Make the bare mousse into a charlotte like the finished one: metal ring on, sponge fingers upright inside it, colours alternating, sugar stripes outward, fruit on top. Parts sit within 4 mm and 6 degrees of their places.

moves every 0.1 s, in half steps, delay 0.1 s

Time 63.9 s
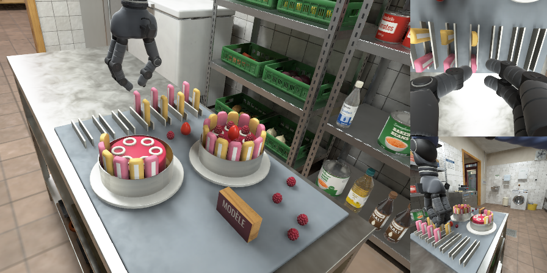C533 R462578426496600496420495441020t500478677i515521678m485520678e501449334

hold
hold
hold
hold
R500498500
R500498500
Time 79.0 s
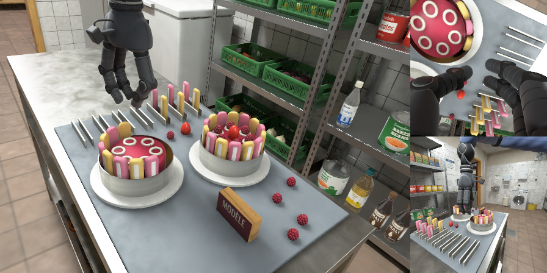C533 R468573394497600501412497547019t500478677i515520678m485520678e522445308

R512512592501418502500e455494560
R511510590503418500500e448496564
R509510591503418500500e442496566
R509512591503418500500e435498570
R510512593503420500500e429502572
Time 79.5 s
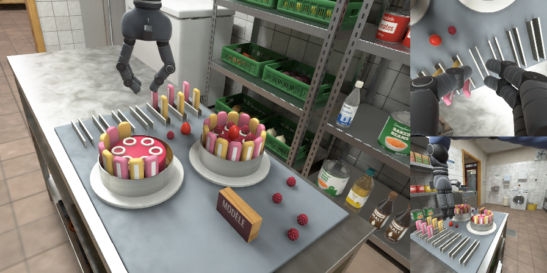C533 R472576420496600498405495470020t500478677i515521678m485520678e506443327

R509508581503438500500e436506561
R506506564503464498500
R502504536503484498500
hold
hold
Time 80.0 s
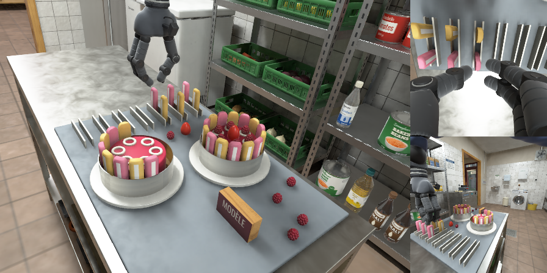C533 R474578434496600497420495441020t500478677i515521678m485520678e494443338

hold
R499520498500498500500
R502542499500496500500
R500544500
R497532500
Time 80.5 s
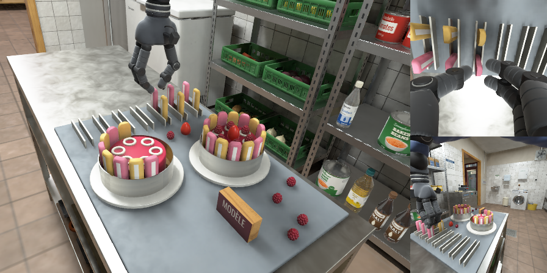C533 R474585434496600497421495439020t500478677i515521678m485520678e495448339

R496516498
hold
R497496500
Rt500504500i500496500m500496500
Rt500505500i500495500
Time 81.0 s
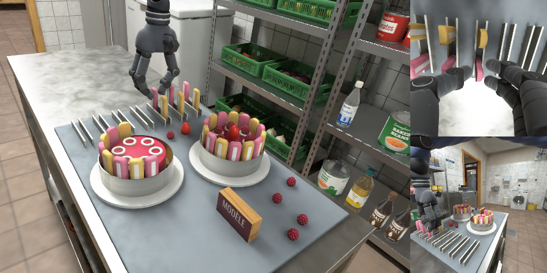C533 R474588434497600497421496439018t500479677i515520678m485519678e496450339

Rt500505500i500495500m500496500
Rt500505500i500495500m500496500
Rt500505500i500495500m500496500
Rt500505500i500495500m500496500
Rt500500499i500494500m500501500
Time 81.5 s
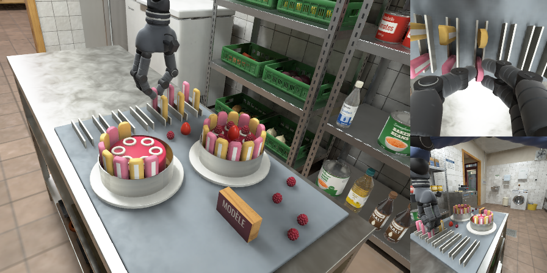C533 R474588434497600497421496439005t500486677i515513679m485514678e496450339

Rt500503498i500498498m500498499
Rt500506497i500497498m500496498
hold
hold
Rm500496499
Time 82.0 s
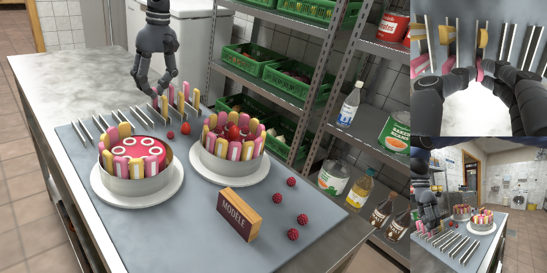C533 R474588434496600497421496439004t500487676i515512678m485514678e496450339

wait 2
R497470500
R498440497500504500500
R497416490500528500500e507460477
R499412476499556498500e523466465
R499424458499574498500e544482452
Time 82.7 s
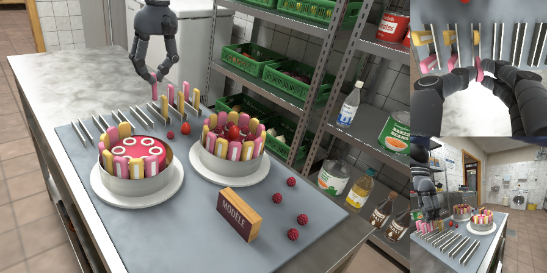C533 R474571432497600499409496458004t500487676i515512678m485514678e499441333

R497448440498584501500t500506498i500495498m500495498e558498444
R497468427498586501500t500507497m500494498e564508439
R498482421497584500500e562516440
R497490420497584500500t500507497e559522442
R495494421497584500500e555524443
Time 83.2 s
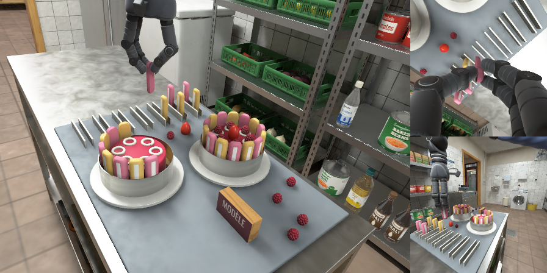C533 R474563412497600502407496537004t500487676i515512678m485514678e516442315

R493494422498584501500e550522444
R494492419498584501500e546520445
R494492419497584500500e542516446
R494494419496582501500e537518449
R494496429498566501500e528504454
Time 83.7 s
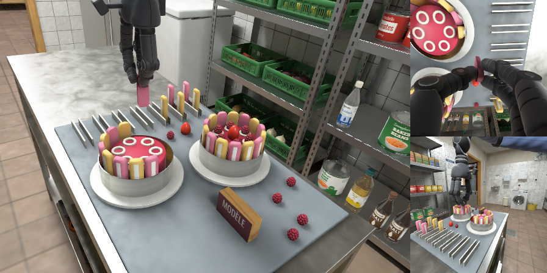C533 R473561390499600504463496593004t500487676i515512678m485514678e528446299

R497500440498540501500e513480460
R497500460497518500500e502474476
R495498484497506500500e500488490
hold
hold
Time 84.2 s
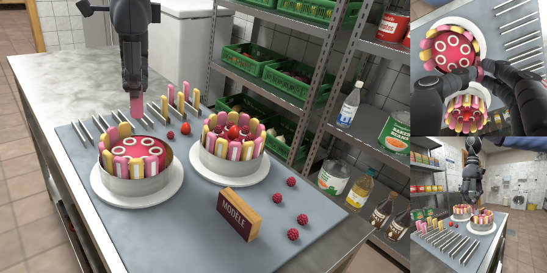C533 R472562381500600504482496598004t500487676i515512678m485514678e529441293

R500502500
R497512500500492500500
R496524498501486502500
R496536498501484502500
R497544500503486500500
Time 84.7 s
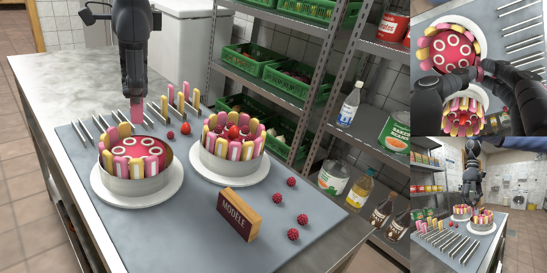C533 R472567380498600503473496596004t500487676i515512678m485514678e531445293

R497552502503492500500e509534508
R498556501
R496550501
R496540501
R497526500
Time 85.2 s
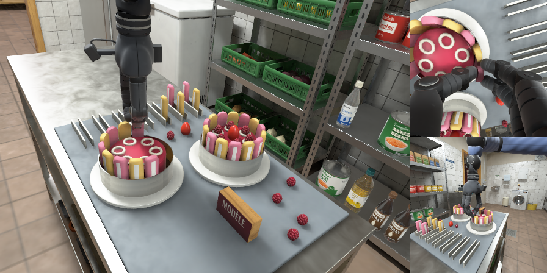C533 R472582381498600504470495595004t500487676i515512678m485514678e532454297

R497516500
R497506500
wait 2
Rt500503499i500497499m500497499
Rt500499500i500499500m500499500
Rt500498500i500502500m500502500
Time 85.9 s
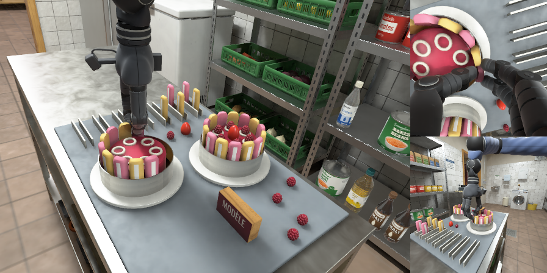C533 R472584381498600505470495595004t500487676i515512678m485514678e533456297

Rt500498500i500503500m500503500
Rt500497500i500504500m500504500
Rt500497500i500504500m500504500
Rt500497500m500502500
Rt500498500i500502500
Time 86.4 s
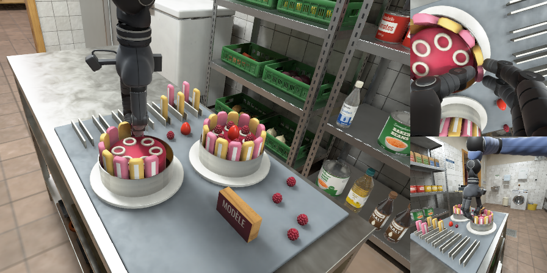C533 R472584381498600505470495595013t500482676i515517678m485518678e533456297

R497480500t500498500
R497450500i500501500e494468489
R500438513500482500500e488456494
R504446535500450500500e480460510
R510468553499428498500t500498500i500502500m500502500e475472527
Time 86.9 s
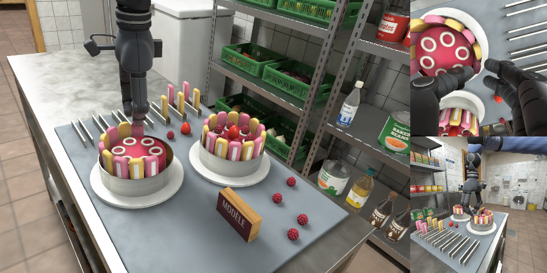C533 R473574383498600505460495591016t500480676i515518678m485518678e530447297

R512492562499418498500e472484539
R513508563500416500500i500502500e470492546
R513510563500416500500e466490548
R512508562502416499500e462488549
R509508561503414500500e459488551
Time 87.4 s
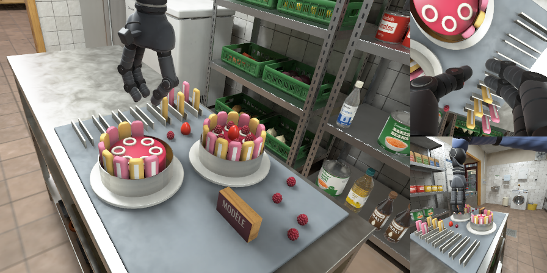C533 R477574399495600500407495535020t500478676i515520678m485520678e520443310

R510508560502414499500e454486552
R513508563502414499500e450490556
R511510564503414500500e446492558
R510510560503430498500
R510508553503450498500
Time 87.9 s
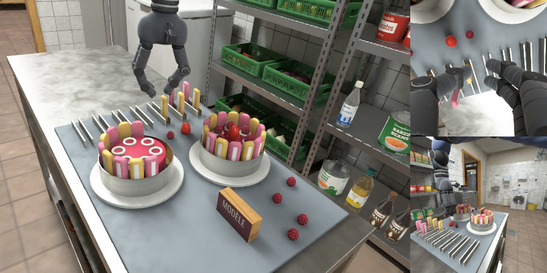C533 R481577417495600497410495456020t500478676i515520678m485520678e506439325

R505504534502472499500
R501498512
hold
hold
R497522500502498499500
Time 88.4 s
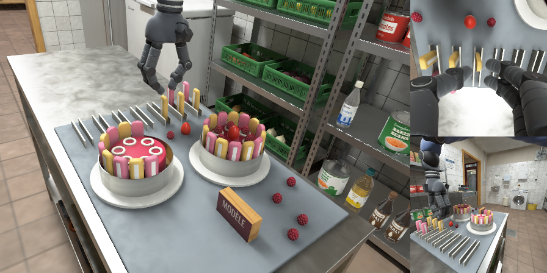C533 R482578423497600497419496441020t500478676i515520678m485520678e502439328

R497544500500496500500
R496544501
R496530501
R497514500
hold
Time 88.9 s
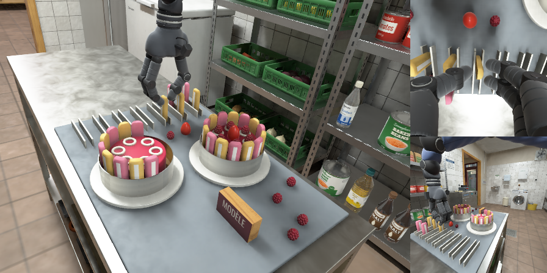C533 R482587423497600497421495440020t500478676i515520678m485520678e503445331

hold
Rt500503500i500496500m500496500
Rt500504500i500495500m500495500
Rt500504500i500495500m500495500
Rt500504500i500495500m500495500
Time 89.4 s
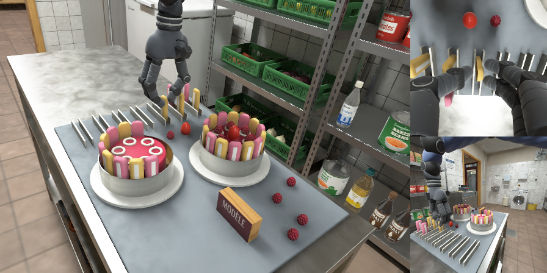C533 R482588423497600497420495440013t500481676i515517678m485517678e503446331

Rt500504500i500495500m500495500
Rt500504500i500495500m500495500
Rt500499500i500495500m500499500
Rt500501499i500499499m500499499
Rt500504498i500498498m500497498
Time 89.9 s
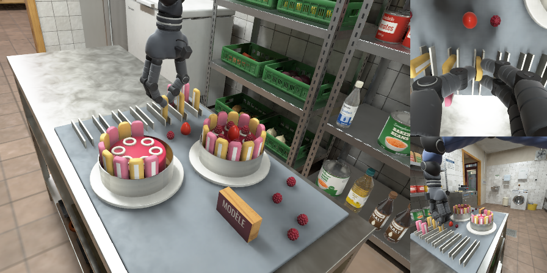C533 R482588423497600497420495440006t500483677i515511679m485513678e503445331

Rt500508497i500497498m500495498
Rt500506498m500496499
hold
hold
R497470500m500495498e493484498
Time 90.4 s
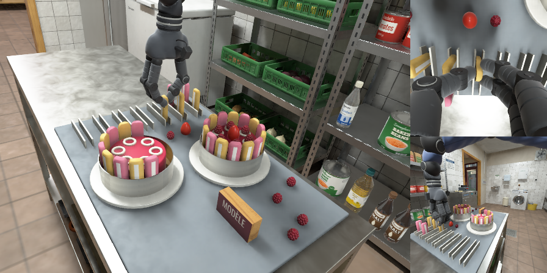C533 R482588423497600497420495440005t500485676i515512678m485512678e503446331

R498440497502506499500i500496499e495466486
R498430487502532499500t500506498e514472472
R497440472500560500500e533488460
R498458461498578501500i500495498m500495498e543502454
R496472452497586500500t500507498m500494498
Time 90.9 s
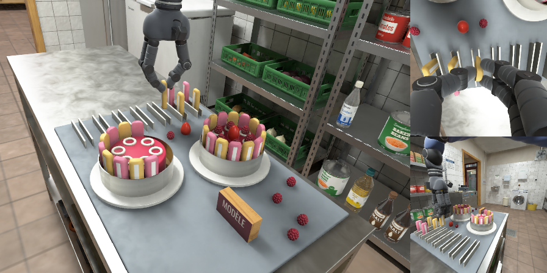C533 R482573419496600500405496468004t500485676i515512678m485512678e509439321

R495478451499586498500
R494480452499586498500
R492480450498588501500e541522459
R492480450498588501500e536514458
R495480451497588500500e533514460
